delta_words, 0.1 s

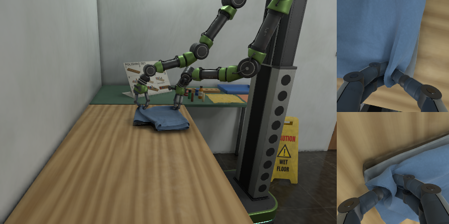R -140 449 1341, 17 95 -27, 98 -18 -3, 0, tips 0 -9 143, 12 7 146, -12 4 146. L 63 448 1369, -21 97 -9, -23 4 97, 0, tips 0 4 145, 12 -10 148, -12 -12 145. Base. Camera 1312, 1 33 94, 100 -4 0

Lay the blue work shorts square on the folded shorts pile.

R left 3 down 4 away 11 tipaway 0t500518491i500482491m500483491 L left 2 down 4 away 10 tipnear 1 tipright 1t500477487i500523489m500515494 B500500500
